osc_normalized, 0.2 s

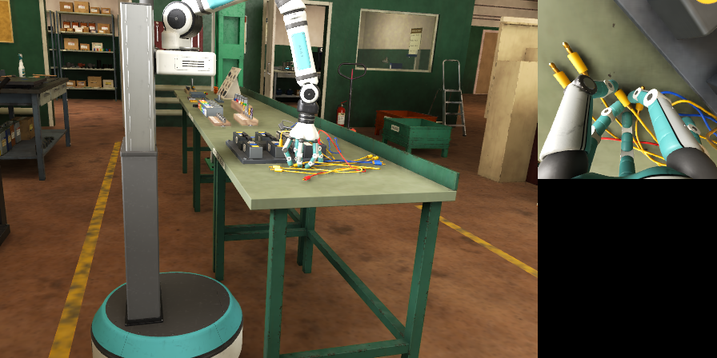R 466 -194 881, -7 1 -100, 98 -21 -7, 94, tips 0 -36 148, 13 -3 147, 60 83 140, -16 21 147, -12 -3 146. Base. Camera -78 -1717 1259, 26 93 -26, 97 -26 4

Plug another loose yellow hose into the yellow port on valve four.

[-0.002, -0.005, 0.103, -0.010, -0.065, 0.000, -0.17, 0.000, -0.006, -0.006, 0.000, 0.000, 0.000, 0.000, 0.000, 0.000, 0.000, 0.001, 0.002, 0.000, 0.000, 0.000, 0.000, 0.000, 0.000]
